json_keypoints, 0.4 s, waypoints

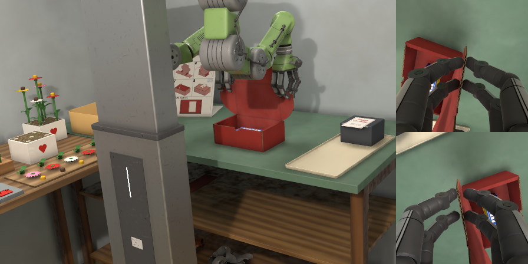R 513 -130 189, 3 -1 -100, -94 35 -3, 6, tips 19 -12 147, 18 10 146, -18 11 147, -18 -12 146. L 520 149 189, 3 -1 -100, 95 31 3, 0, tips 18 11 146, 18 -5 144, -18 -10 146, -18 6 144. Base. Camera -1084 -1077 629, 72 63 -29, 63 -77 -9
{"right": {"points": [509.4, -129.0, 309.4, 525.2, -134.5, 189.8, 500.8, -125.3, 189.0], "thumb": [18.7, -12.3, 147.1], "index": [18.4, 9.9, 146.4], "middle": [-18.4, 10.6, 146.7], "ring": [-18.4, -11.5, 146.1]}, "left": {"points": [516.8, 150.1, 309.1, 529.7, 152.6, 189.4, 510.7, 146.4, 188.9], "thumb": [18.1, 10.5, 146.1], "index": [18.4, -5.3, 144.3], "middle": [-18.4, -9.5, 145.7], "ring": [-18.4, 6.3, 144.2]}, "base": [0.0, 0.0, 0.000]}

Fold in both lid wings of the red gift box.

{"right": {"points": [488.6, -120.1, 307.6, 502.8, -128.1, 188.3, 488.3, -114.4, 187.3], "thumb": [18.7, -4.8, 144.4], "index": [18.4, 1.4, 143.0], "middle": [-18.4, 1.4, 143.3], "ring": [-18.4, -3.3, 143.7]}, "left": {"points": [496.2, 143.1, 307.5, 511.0, 148.8, 188.1, 495.8, 135.8, 187.3], "thumb": [18.1, 2.5, 143.1], "index": [18.4, 3.2, 140.6], "middle": [-18.4, 2.6, 141.1], "ring": [-18.4, -2.1, 140.6]}, "base": [-0.1, 0.1, 0.000]}
